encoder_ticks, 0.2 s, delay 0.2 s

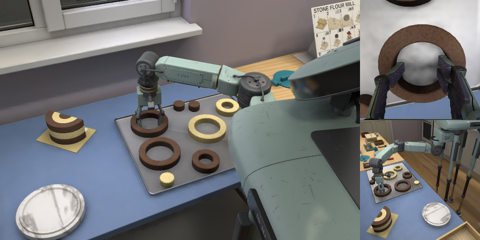R joints 9 99 -92 73 -81 91 -116, 771 287 24, 0 0 -100, 0 100 0, 66. Torso joints 567. Base. Camera -283 361 872, 77 -14 -62, -16 -99 2
2152,3170,1007,2884,1122,3084,732,66,567,0,0,2048

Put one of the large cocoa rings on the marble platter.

2152,3173,1009,2883,1124,3086,732,66,567,0,0,2048
